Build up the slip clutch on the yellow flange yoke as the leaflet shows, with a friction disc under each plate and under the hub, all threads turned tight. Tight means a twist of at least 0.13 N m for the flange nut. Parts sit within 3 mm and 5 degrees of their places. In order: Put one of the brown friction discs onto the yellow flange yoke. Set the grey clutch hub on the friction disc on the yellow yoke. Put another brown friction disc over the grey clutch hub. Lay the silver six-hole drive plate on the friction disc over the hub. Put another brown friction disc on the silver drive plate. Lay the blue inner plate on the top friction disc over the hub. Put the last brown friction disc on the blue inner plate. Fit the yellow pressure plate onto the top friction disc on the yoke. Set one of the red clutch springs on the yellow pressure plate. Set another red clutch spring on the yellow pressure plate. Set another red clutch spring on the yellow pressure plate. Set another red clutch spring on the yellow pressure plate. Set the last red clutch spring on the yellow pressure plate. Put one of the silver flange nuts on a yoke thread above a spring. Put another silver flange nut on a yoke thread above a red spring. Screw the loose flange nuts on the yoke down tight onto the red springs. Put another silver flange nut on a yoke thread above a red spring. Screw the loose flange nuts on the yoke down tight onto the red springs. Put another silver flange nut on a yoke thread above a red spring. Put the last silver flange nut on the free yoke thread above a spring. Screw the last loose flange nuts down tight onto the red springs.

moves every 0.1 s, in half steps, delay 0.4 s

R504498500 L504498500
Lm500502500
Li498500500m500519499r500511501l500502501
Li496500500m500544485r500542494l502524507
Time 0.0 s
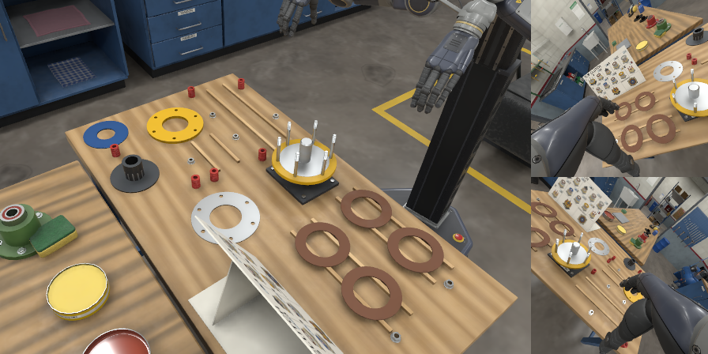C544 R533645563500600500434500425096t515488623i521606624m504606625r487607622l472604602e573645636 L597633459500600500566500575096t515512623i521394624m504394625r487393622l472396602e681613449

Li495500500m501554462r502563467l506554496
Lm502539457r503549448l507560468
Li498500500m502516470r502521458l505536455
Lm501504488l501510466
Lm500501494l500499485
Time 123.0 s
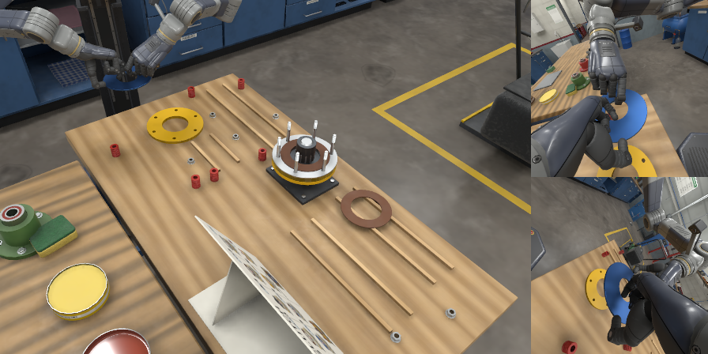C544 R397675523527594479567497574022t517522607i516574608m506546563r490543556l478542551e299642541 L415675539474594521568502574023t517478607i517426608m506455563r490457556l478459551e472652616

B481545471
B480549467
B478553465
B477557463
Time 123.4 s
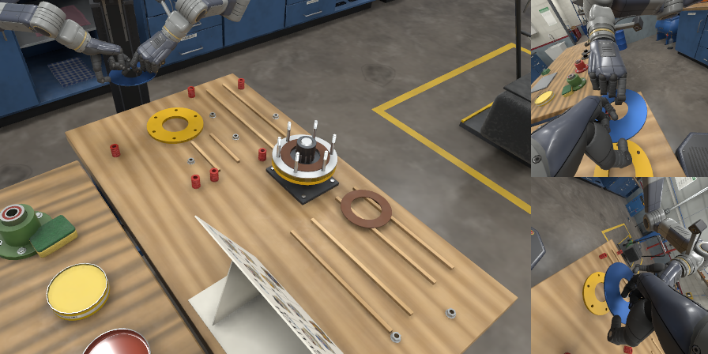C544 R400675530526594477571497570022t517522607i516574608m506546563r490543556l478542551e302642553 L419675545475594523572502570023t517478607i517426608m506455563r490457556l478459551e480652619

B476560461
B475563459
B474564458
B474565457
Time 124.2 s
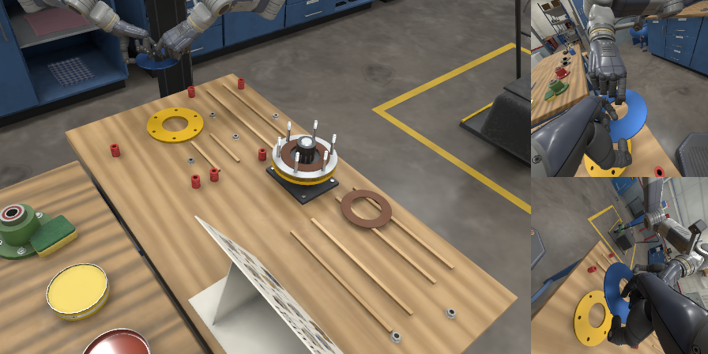C544 R413675557520594472585497552022t517522607i516574608m506546563r490543556l478542551e323642601 L435675567481594527586502552023t517478607i517426608m506455563r490457556l478459551e511652625

Lt500483494 B476560460
B477557463
Rt500517494i503481492 B478553465
B480549468
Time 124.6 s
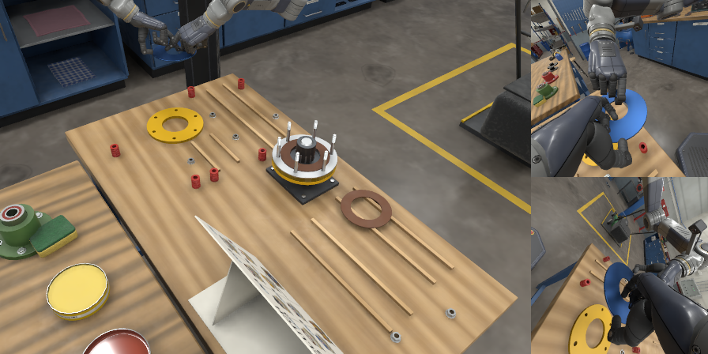C544 R422675569517594470591497542022t517522607i516574608m506546563r490543556l478542551e341642625 L446675576484594529591502542023t517478607i517426608m506455563r490457556l478459551e529652625

B482545471
B484539474
B485533477
B488528482
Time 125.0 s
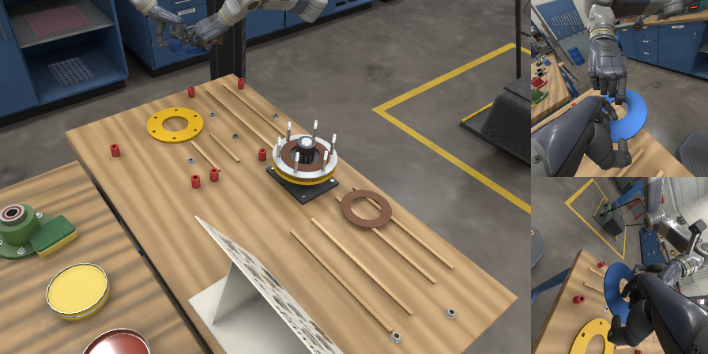C544 R435675581513594468595497530022t517522607i516574608m506546563r490543556l478542551e358642646 L459675586488594531596502529023t517478607i517426608m506455563r490457556l478459551e546652623

B491522486
B493515490
B496509494
hold
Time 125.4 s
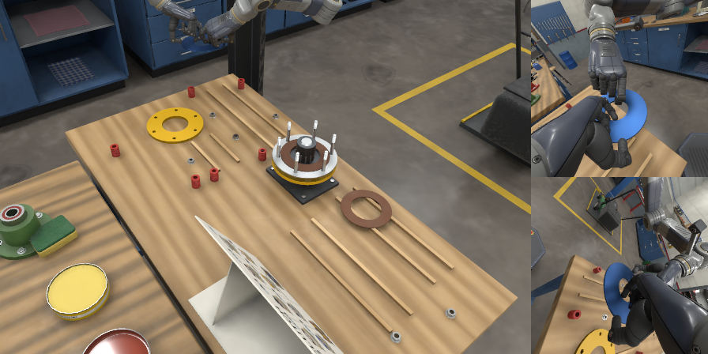C544 R443675587510594467598497522022t516522607i516574609m506546563r490543556l478542551e372642659 L468675590491594532598502521023t517478607i517426608m506455563r490457556l478459551e557652620

B501504498
B502508496
B503514494
B504520492
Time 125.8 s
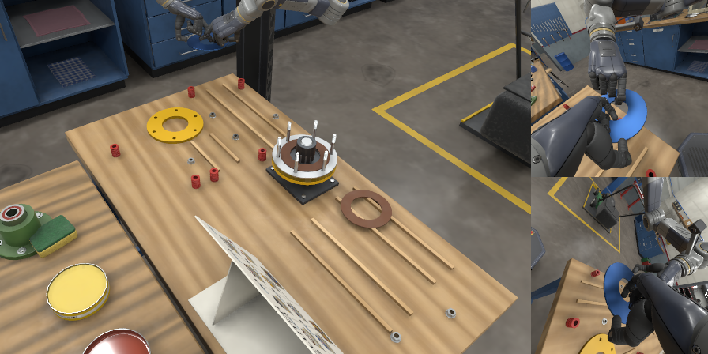C544 R447675590509594467598497518022t516522607i516574609m506546563r490543556l478542551e378642663 L471675592492594532598502518023t517478607i517426608m506455563r490457556l478459551e562652619

B506525490
B508530487
B509535485
B509539483
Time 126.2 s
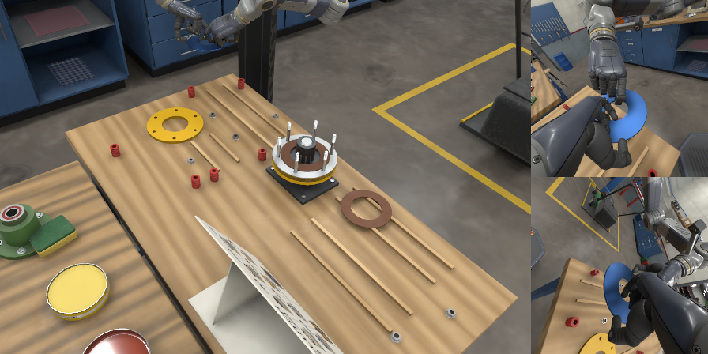C544 R447675589509594467598497517022t516522607i516574609m506546563r490543556l478542551e380642663 L471675591493594533599502517023t517478607i517426608m506455563r490457556l478459551e564652616

B510543482
B512547480
B513551478
B514554476
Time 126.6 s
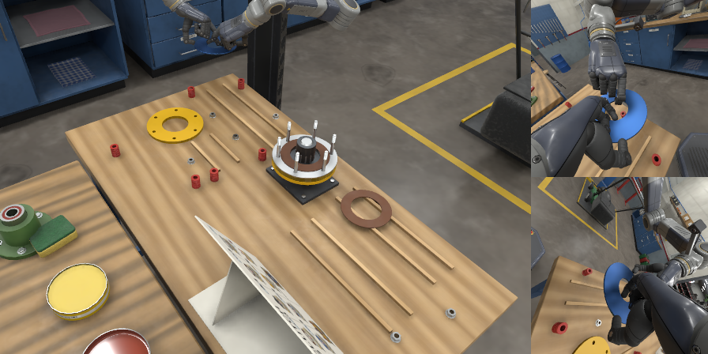C544 R454675584508594466599497513022t516522607i516574609m506546563r490543556l478542551e390642660 L479675585494594533599502513023t517478607i517426608m506455563r490457556l478459551e571652607

B515557475
B516560474
B517563473
B517565472
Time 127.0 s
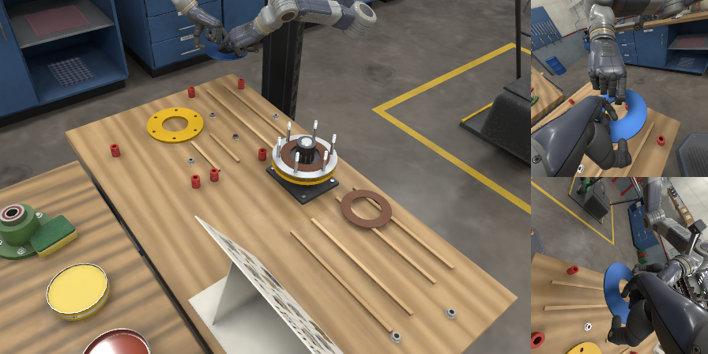C544 R463675577506594466600497508022t516522607i516574609m506546563r490543556l478542551e405642656 L488675576495594533600502508023t517478607i517426608m506455563r490457556l478459551e583652591

B517567472
B518568471
B518569470
B518570470
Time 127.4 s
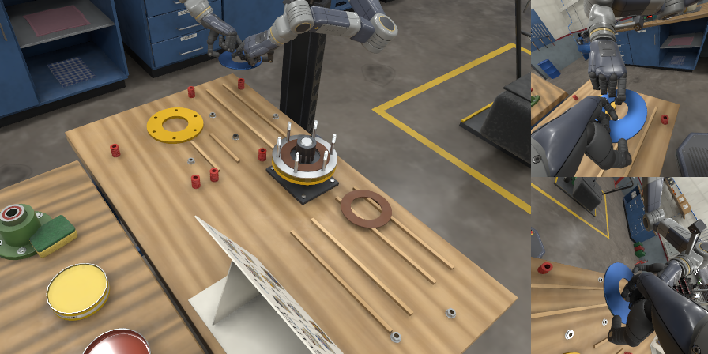C544 R476675563503594465600497499022t516522607i516574609m506546563r490543556l478542551e424642648 L501675560498594533600502499023t517478607i517426608m506455563r490457556l478459551e595652569

B518570470
B518569470
B518568470
B518567471
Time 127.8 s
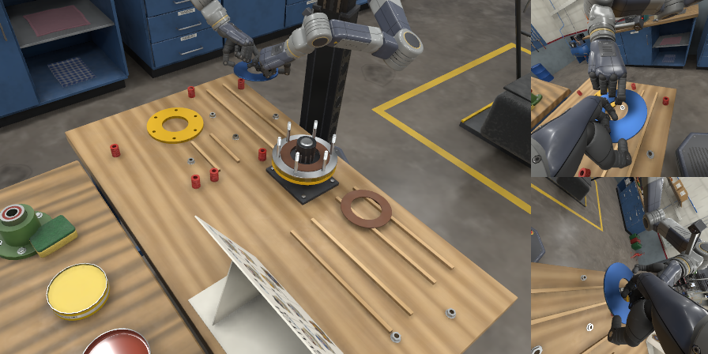C544 R489675548499594465599497490022t516522607i516574609m506546563r490543556l478542551e444642638 L513675543501594533599502490023t517478607i517426608m506455563r490457556l478459551e608652544

B518566472
B517564473
B516562473
B515559474
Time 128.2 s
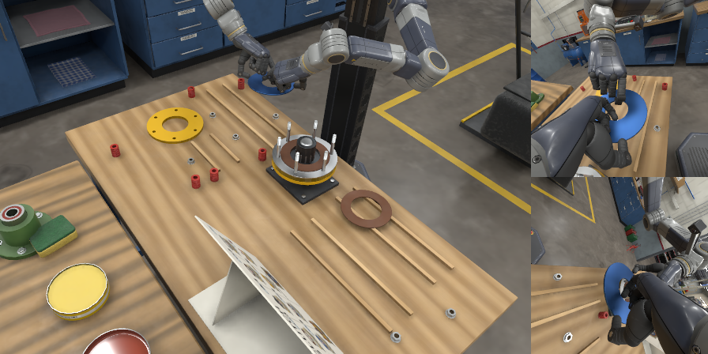C544 R501675532496594466598497481022t516522607i516574609m506546563r490543556l478542551e464642625 L524675525504594533598502481023t517478607i517426608m506455563r490457556l478459551e619652517

B514556476
B513553478
B513549479
B512545480
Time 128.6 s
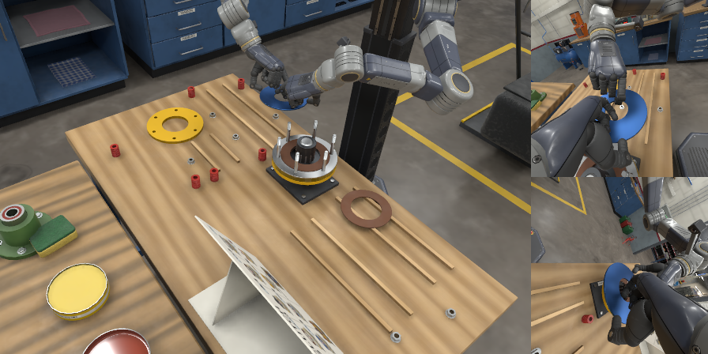C544 R510675516493594466596497473022t516522607i516574609m506546563r490543556l478542551e481642612 L533675506507594533596502472023t517478607i517426608m506455563r490457556l478459551e626652490

B510541482
B509537484
B508532486
B507527489
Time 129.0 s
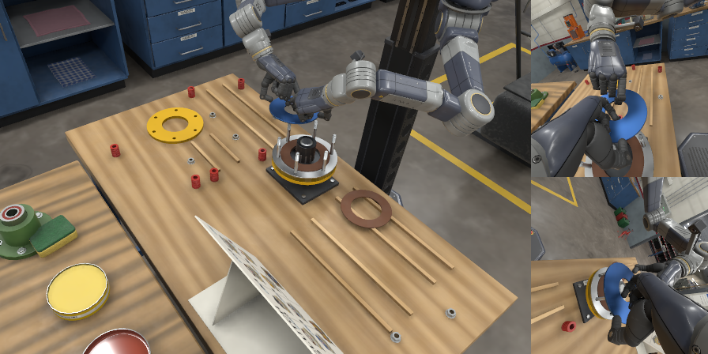C544 R517675502491594467594497466022t516522607i516574609m506546563r490543556l478542551e495642600 L539675491509594532594502466023t517478607i517426608m506455563r490457556l478459551e630652468

B505522491
B504517493
B503512495
B501506497
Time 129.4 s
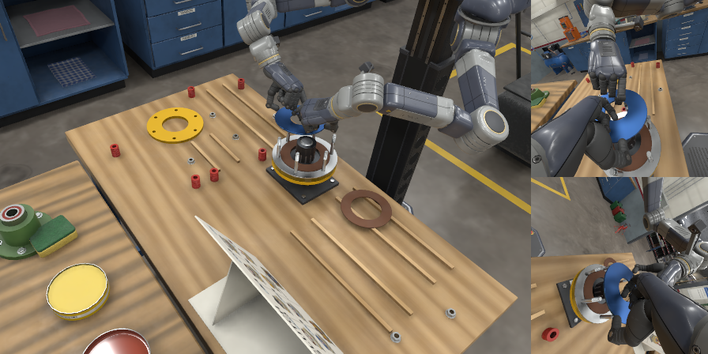C544 R520675492489594467592497461022t516522607i516574609m506546563r490543556l478542551e504642591 L542675480511594532592502461023t517478607i517426608m506455563r490457556l478459551e632652453

Ri504481491
hold
hold
hold
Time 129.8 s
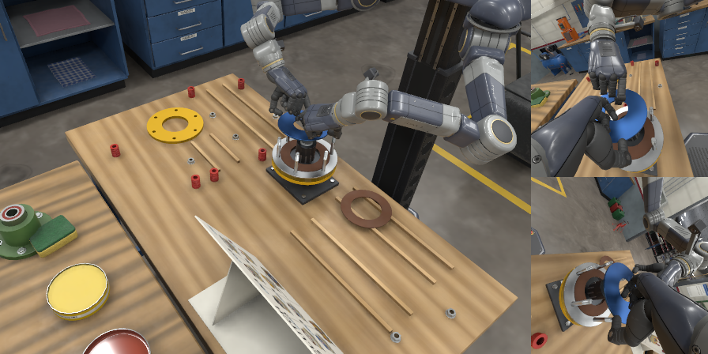C544 R522675487488594468591497459022t516522607i516574609m506546563r490543556l478542551e508642587 L543675475512594531591502459023t517478607i517426608m506455563r490457556l478459551e633652445

hold
R510504499 L512504501500498500500
R518508501500496500500 L518508505500496500500
R518514503500494500500 L520512507500496500500
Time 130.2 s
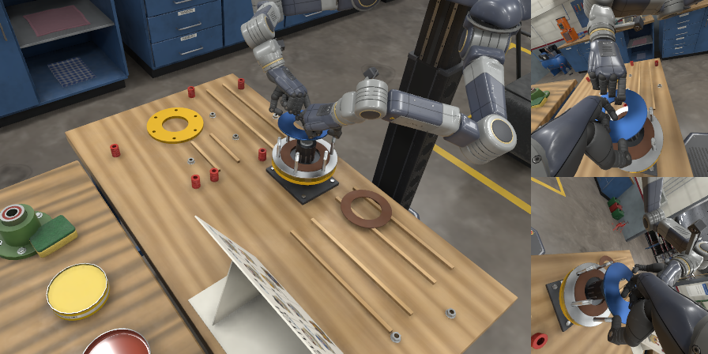C544 R522675488488594467591497459022t516522607i517574609m506546563r490543556l478542551e508642587 L543675475512594531591502459023t517478607i517426608m506455563r490457556l478459551e633652445

R514516503 L516516505500496500500
R508518503 L508518501
R504516504 L504516500
R502508504
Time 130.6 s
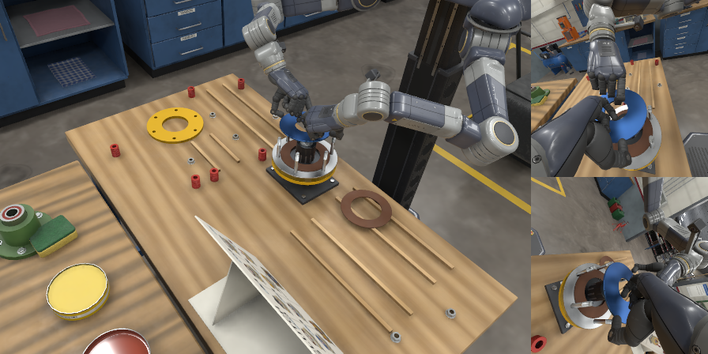C544 R523676487489594467591497459022t516522607i517573609m506546563r490543556l478542551e508643587 L545677475512594532592502460023t516478607i517427608m506455563r490457556l478459551e635654445

hold
hold
hold
Lt501483492i503518493
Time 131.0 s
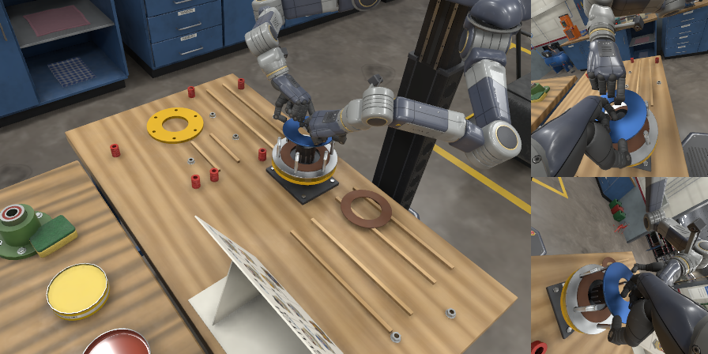C544 R525680487489594467592497461022t516522607i517573609m506546563r490543556l478542551e509645587 L547681476511594532592502461022t516478607i517427608m506455563r490457556l478459551e638657446

hold
hold
R502498504502498500500 L500500502
R502500504 L500502502502500498500
R502502504504498498500 L502502502504500498500
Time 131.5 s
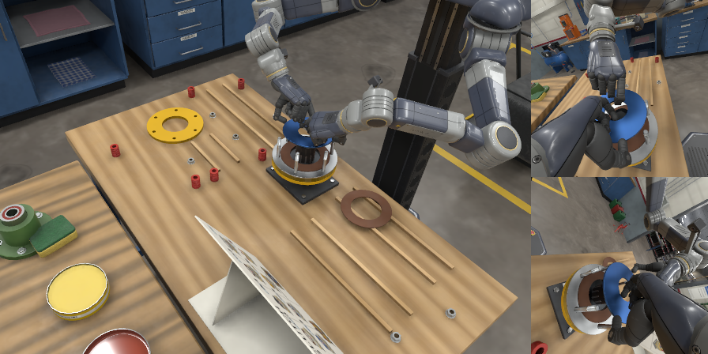C544 R525681487489594467592497461022t516522607i517573609m506546563r490543556l478542551e509646587 L547681476511594532592502461022t517478607i517426609m506455563r490457556l478459551e638657446

R502502504506498498500 L502502502506500498500
R502502504504498498500 L500502502506500498500
R500502504504498498500 L500502502504500498500
R500502504504498498500 L500502502504500498500
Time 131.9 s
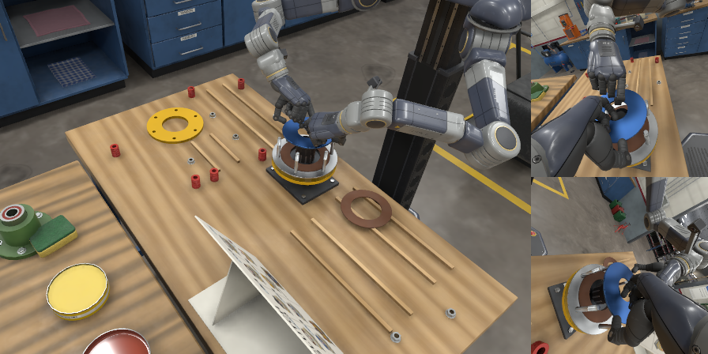C544 R525681487490594468592497461022t516522607i517573609m506546563r490543556l478542551e509646586 L547682476512594533592502462022t516478607i517427609m506455563r490457556l478459551e638657446

R502500504504498500500 L502502502
L502500502502500498500
hold
hold
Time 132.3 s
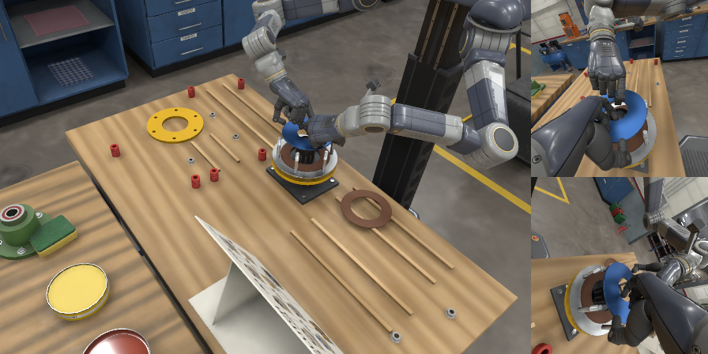C544 R525682488492595471592496461022t516522607i517573609m506546563r490543556l478542551e509646585 L547683476513592536592502462022t516478607i517427609m506455563r490457556l478459551e638659447

hold
hold
L502498500496500500500
R502500504496498502500
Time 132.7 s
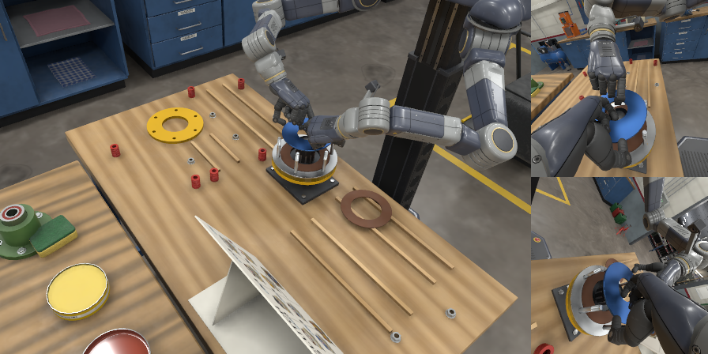C544 R525683488492596473592496461022t516522607i517573609m506546563r490543556l478542551e509645584 L547683476514591538592502462022t516478607i517427609m506455563r490457556l478459551e637659447

R502506504 L502506500
R502514504 L502514502498500500500
R502518504e502506498 L502518502
R502518502e502504498 L502518500
R502516502e502506498 L502516500
R502514504e502506498 L502516502
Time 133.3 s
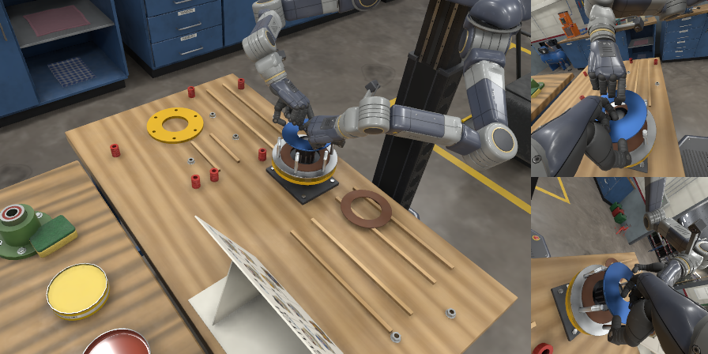C544 R525684488492596472592496461022t516522607i517573609m506546563r490543556l478542551e509646585 L547684476514592537592502462022t516478607i517427609m506455563r490457556l478459551e637659447

R502508504500500500500
hold
L502498500
hold
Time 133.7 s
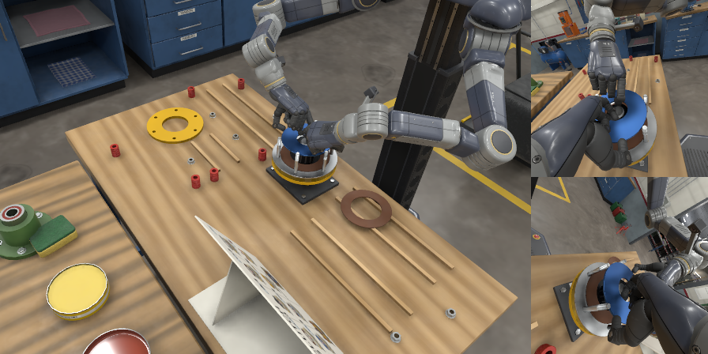C544 R525688488492595471592496461022t516522607i517573609m506546563r490543556l478542551e510648585 L547688476513592536592502462022t516478607i517427609m506455563r490457556l478459551e638661448

Rt501513495i502485493 Lt501487496i501514495
Rt500504499i500495498 Lt500495499i500505499
Rt500499500i500501500 Lt500501500i500499500
Rt500498500i501502500 Lt500502500i500498500
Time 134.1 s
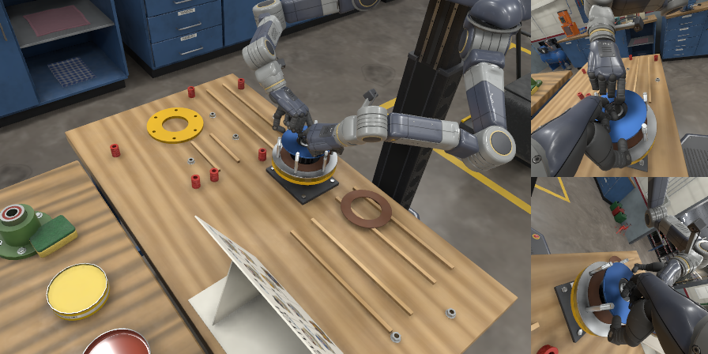C544 R525689488492596472592496461022t516522607i517573609m506546563r490543556l478542551e510649585 L547690476513592536592502462022t516478607i517427609m506455563r490457556l478459551e638662448

Ri500502500 Lt500503500i500497500
Rt500498500m500499504r500500503l500499501 Li499499499m500501505r500502504l500500503
Ri499500499m500500506r500499504l501498505 Lm500500506r500501503l500501503
Rt500499499m500500506r500498507l501499504 Lm500500506r500502506l501502506
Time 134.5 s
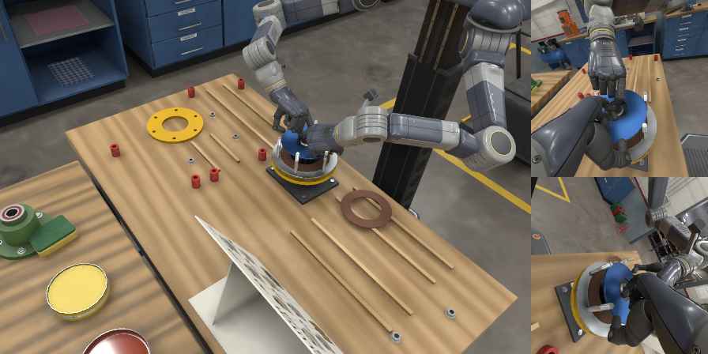C544 R525689488492596472592496461022t516522607i516573609m506546563r490543556l478542551e510649585 L547690476514592536592502462022t516478607i517427609m506455563r490457556l478459551e638662448

Rm500500505 Lm500500506r500500504l500502504
Rm500499504r500500503l501498503 Lm500501505r500500504l500500503
Rm500499504r500500502l501498503 Lr500500502l500500502
R502488502r500500502 L500488502r500500502
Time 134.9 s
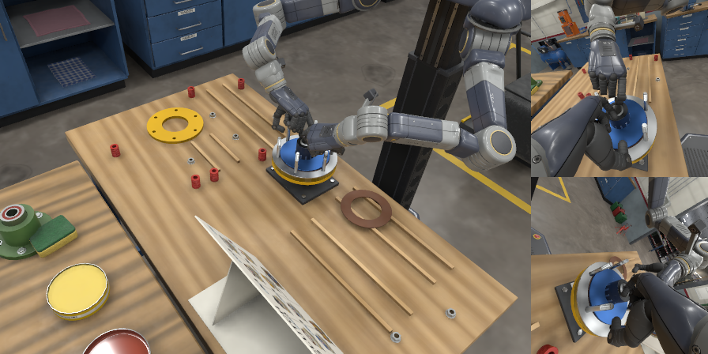C544 R525689488492596472592496461025t516520607i516575608m506545567r490542559l478540553e510648585 L547689476514592536592501462025t516481607i516425608m506456567r490458559l478459553e638662448

R500476502 L500476502m500500501e495484492
R502460502r500499501l500501501 L502460504r500501501l501500501e495474488
R502450504 L502448502r500501501
R502454502l500501501 L502454502r500501501
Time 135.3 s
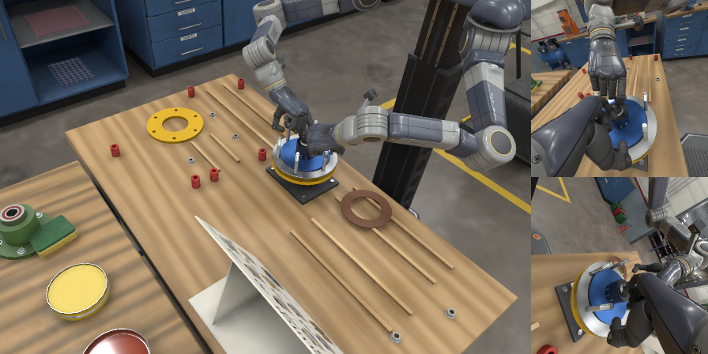C544 R525689488492596472592496461025t516520606i516575608m506544573r490541564l479538557e510648585 L547689476514592536592501462025t516481607i516425608m506456573r490459564l478460558e638662448

R502470502 L502470504
R502486502 L500484502
R500494502
L502500502
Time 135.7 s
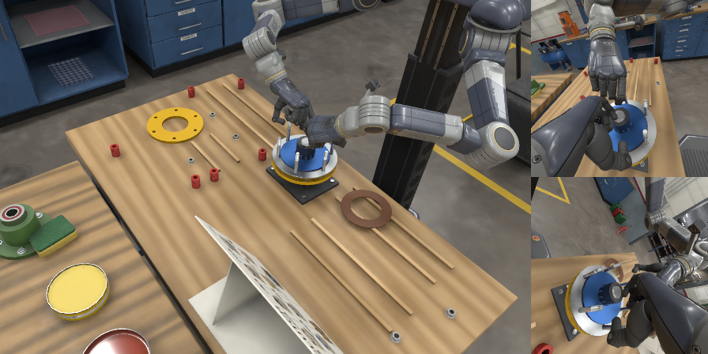C544 R525683488492596472592496461024t516520606i516575608m506544574r490540566l479538558e509645585 L547683476514592536592501462025t516481607i516425608m506457574r490459565l479461559e637657446

hold
hold
hold
hold
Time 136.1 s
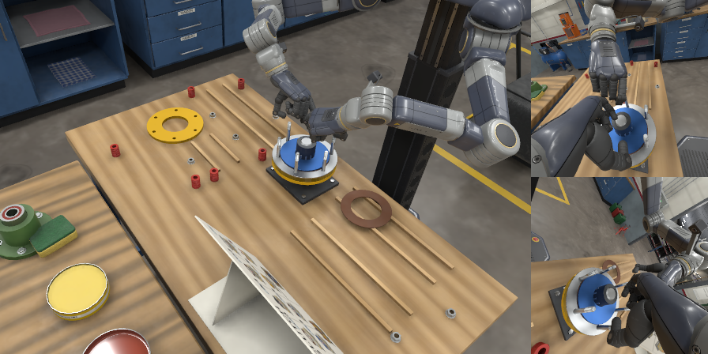C544 R525677488492596472592496461024t516520606i516575608m506544574r490540566l479539559e509643584 L547677476514592536592501462025t516481607i516425608m506456574r490460566l479461559e636655446

hold
R500500502
R500500504
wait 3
Lt501500501i500499502
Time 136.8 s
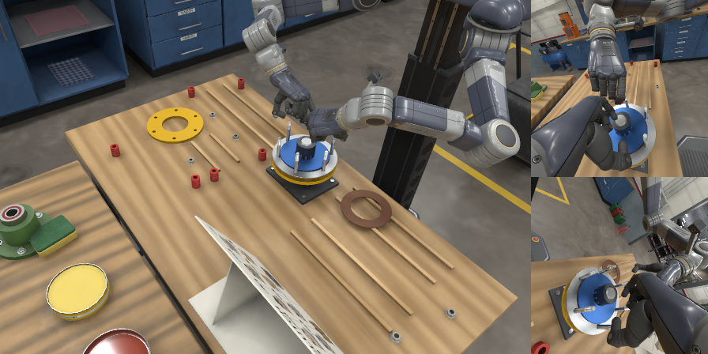C544 R525677488492596472592496461024t516520606i516575608m506544574r490540566l479539559e509643584 L547678476514592536592501462025t516481607i516425608m506456574r490460566l479461559e637655446

Lt502504508i499493510
Lt502514515i498482516
Lt500524514i499476512
Lt498525507i501483505
Li501491500
Li500495499
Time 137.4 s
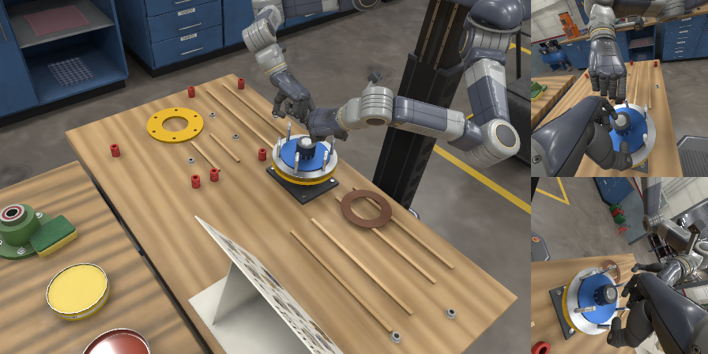C544 R525678488492596472592496461024t516520606i516575608m506544574r490540566l479539559e509643585 L547678476514592536592501462031t517484613i515419616m506457574r490460566l479461559e637655446

Lt499503499i500497499
hold
hold
hold
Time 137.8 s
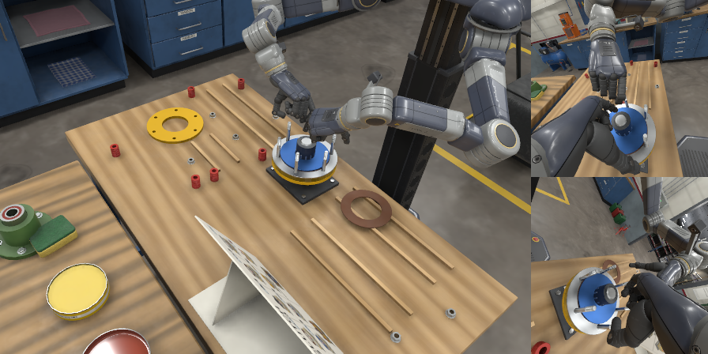C544 R525677488492596472592496461024t516520606i516575608m506544574r490540566l479539559e509643585 L547678476514592536592501462069t516510623i515397624m506456574r490460566l479461559e637655446

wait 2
Rt501499501i500501502
Rt501495509i499507510
Rt503485516i498518516
Rt499475515i499524513
Rt499475507i500519505
Rt498484501 Li502493498
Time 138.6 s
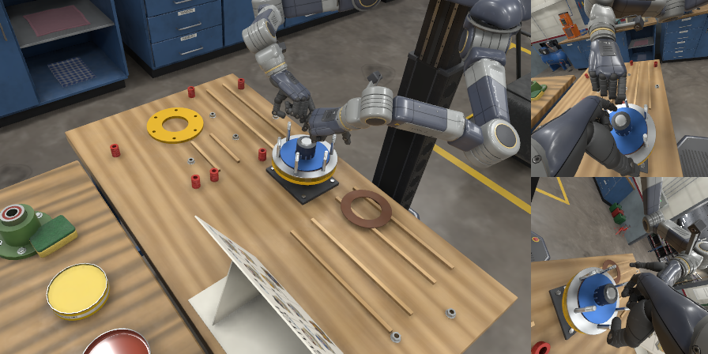C544 R525677488492596472592496461025t516519606i516575608m506544574r490540566l479539559e509643585 L547678476514592536592501462072t515512623i515394624m506456574r490460566l479461559e637655446

Rt499493499i500511497 Li502494498
Rt499498499i500506498 Li501498500
Ri500502500 Li500500501
hold
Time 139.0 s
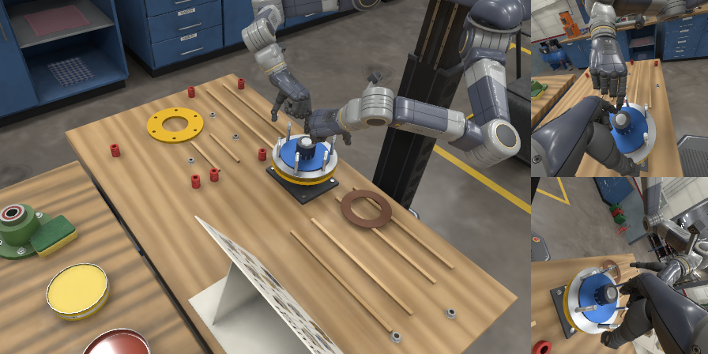C544 R525677489492596472592496461060t517494624i515596626m506544574r490540566l479539559e508643585 L547678476514592536593501462070t515512623i514398625m506456574r490460566l479461559e637655446

hold
hold
B500501499
B498506493
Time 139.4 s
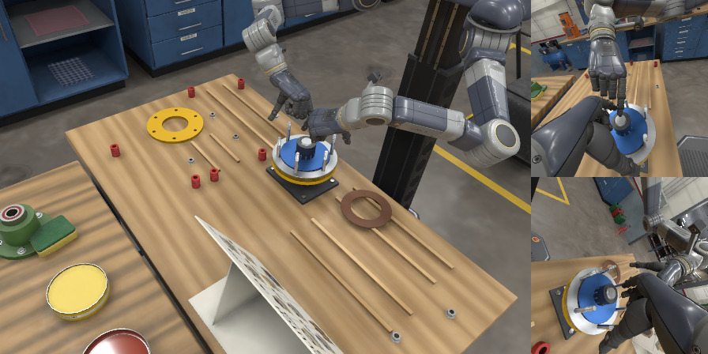C544 R525678488492596472592496461072t516487623i515606623m506544574r490540566l479539559e509643585 L547678476514592536592501462073t515512623i516393623m506456574r490460566l479461559e637655446

B496515483
B493524473
B491533464
B490542455
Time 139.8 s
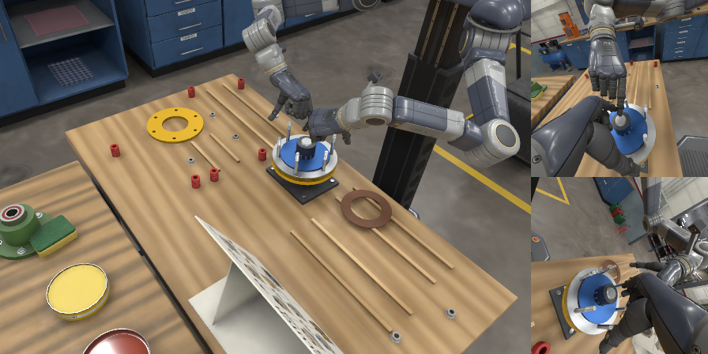C544 R525678488492596472592496461072t515488623i515605624m506544574r490540566l479539559e509643585 L547678476514592536592501462072t515512623i515395624m506456574r490460566l479461559e637655445

B489549447
B488554440
B487558435
B486562431
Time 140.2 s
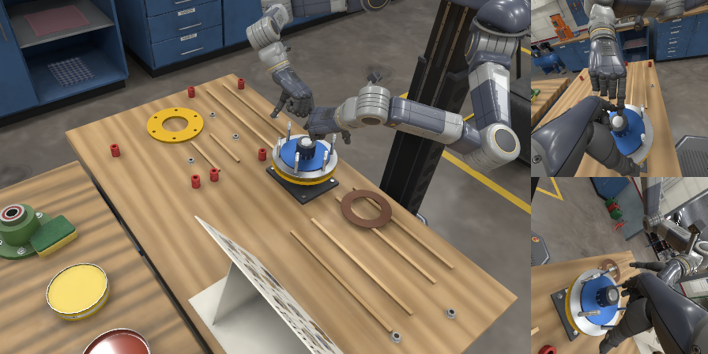C544 R527678491490595472589496454072t515488623i515605624m506544574r490540566l479539559e518643588 L548678477517592535589501455072t515512623i515395624m506456574r490460566l479461559e635655439

L502498500 B485565429
B486566428
B486565429
B486562431
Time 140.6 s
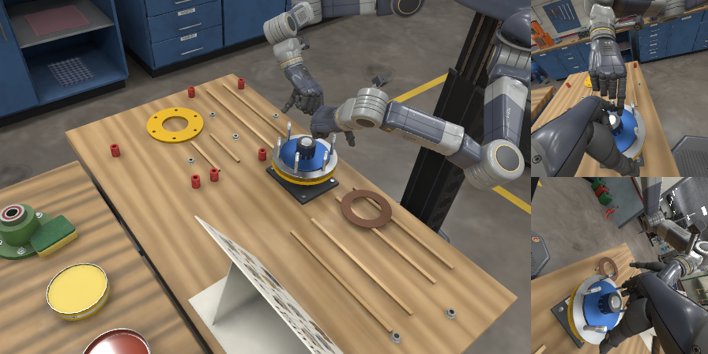C544 R533677495485596475579496439072t515488623i515605624m506544574r490540566l479539559e542643592 L551678478523592531579501439072t515512623i515395624m506456574r490460566l479461559e630655425

B487559434
B488554439
B489549446
B490542454
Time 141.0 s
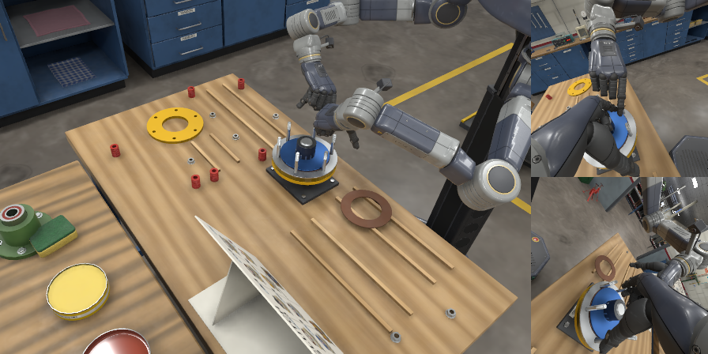C544 R542677498479595479564496423072t515488623i515605624m506544574r490540566l479539559e572643591 L556677477529592526564501423072t515512623i515395624m506456574r490460566l479461559e621655409

B491534462
B493525472
B496516482
B498507492
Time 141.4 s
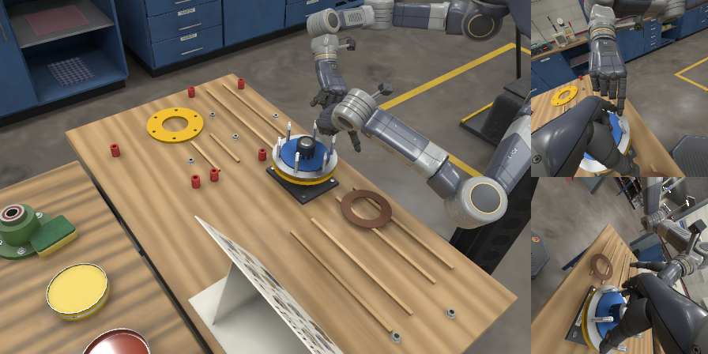C544 R549677500476596482549496413072t515488623i515605624m506544574r490540566l479539559e597643586 L559678477533592521550501413072t515512623i515395624m506456574r490460566l479461559e610655397

hold
hold
hold
hold
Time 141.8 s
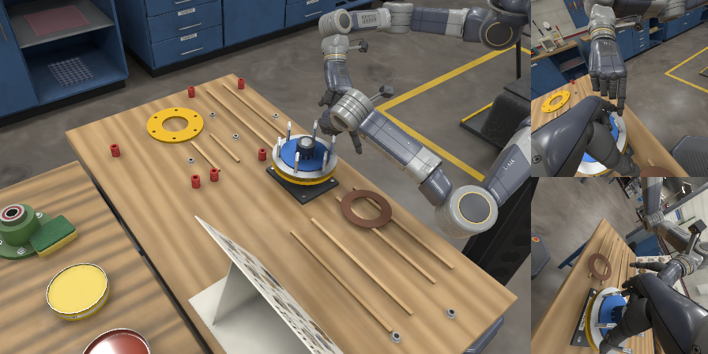C544 R553677499474596485540497408072t515488623i515605624m506544574r490540566l479539559e608643581 L561677476535592517540502408072t515512623i515395624m506456574r490460566l479461559e604655392

hold
hold
hold
hold
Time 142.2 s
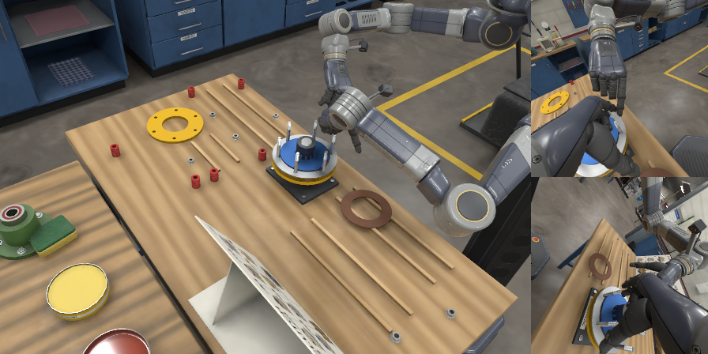C544 R553678501474596485539496408072t515488623i515605624m506544574r490540566l479539559e609643581 L561678477535592516540501408072t515512623i515395624m506456574r490460566l479461559e604655392

hold
hold
hold
hold
